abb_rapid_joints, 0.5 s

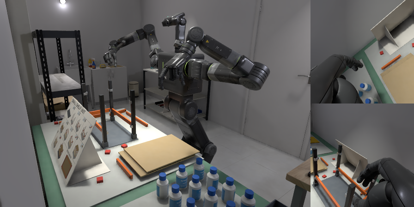R joints 20 135 -41 110 16 61 109, 296 -373 412, 0 54 -84, 82 48 32, 29, tips 15 25 124, 24 68 125, 6 69 125, -10 40 66, -21 39 59. L joints 91 93 -51 130 94 -93 38, 302 368 402, -2 1 -100, -100 0 2, 96, tips 15 11 123, 23 -104 125, 6 -105 125, -10 -40 66, -21 -38 60. Torso joints 386. Base. Camera 821 1093 598, -49 -82 -30, -86 51 0
T_ROB_R: MoveAbsJ [20.3,134.9,-40.8,109.7,16.4,60.6,109.1], vmax, fine, tool0;
T_ROB_R: g_MoveTo 28.7;
T_ROB_R: Set_thumb [14.6,24.9,124.3];
T_ROB_R: Set_index [23.5,68.4,125.1];
T_ROB_R: Set_middle [6.0,68.8,125.0];
T_ROB_R: Set_ring [-9.5,40.4,65.8];
T_ROB_R: Set_little [-21.5,38.9,59.2];
T_ROB_L: MoveAbsJ [91.3,92.8,-50.7,130.1,93.7,-92.8,37.7], vmax, fine, tool0;
T_ROB_L: g_MoveTo 96.0;
T_ROB_L: Set_thumb [15.1,11.5,123.3];
T_ROB_L: Set_index [23.4,-103.6,124.8];
T_ROB_L: Set_middle [5.9,-105.4,125.3];
T_ROB_L: Set_ring [-10.0,-40.3,66.0];
T_ROB_L: Set_little [-21.3,-38.5,60.3];
Set_torso [386.2];
Set_base [0.0,0.0,0.0];

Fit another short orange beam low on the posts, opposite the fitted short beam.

T_ROB_R: MoveAbsJ [20.4,134.9,-40.8,109.8,16.4,60.6,109.1], vmax, fine, tool0;
T_ROB_R: g_MoveTo 28.6;
T_ROB_R: Set_thumb [14.8,25.5,124.6];
T_ROB_R: Set_index [23.6,68.1,125.1];
T_ROB_R: Set_ring [-9.5,40.5,65.8];
T_ROB_R: Set_little [-21.4,38.3,59.2];
T_ROB_L: MoveAbsJ [81.0,74.9,-59.3,124.1,74.5,-94.7,44.0], vmax, fine, tool0;
T_ROB_L: g_MoveTo 55.4;
T_ROB_L: Set_thumb [15.3,-13.0,124.4];
T_ROB_L: Set_index [23.6,-78.8,125.6];
T_ROB_L: Set_middle [5.9,-81.7,125.3];
T_ROB_L: Set_ring [-10.1,-40.4,65.7];
T_ROB_L: Set_little [-21.0,-38.5,60.1];
Set_base [-0.1,0.0,0.0];
